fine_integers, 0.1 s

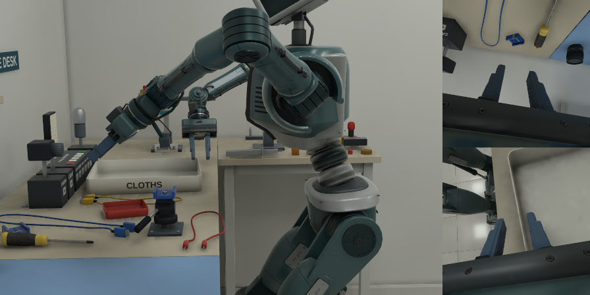R 294 -302 80, -3 61 -79, 100 6 0, 34. L 517 235 195, 74 -11 -67, 15 99 0, 36. Base. Camera 258 1646 466, -1 -98 -18, -100 2 -2
29363,-30166,7992,-17857,-18924,-6051,3440,51707,23492,19455,1743,22938,-746,3560,0,0,0

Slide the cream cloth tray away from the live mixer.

29867,-29875,5592,-17867,-18922,-6059,3440,51720,23495,19454,1742,22939,-745,3560,-10,8,0
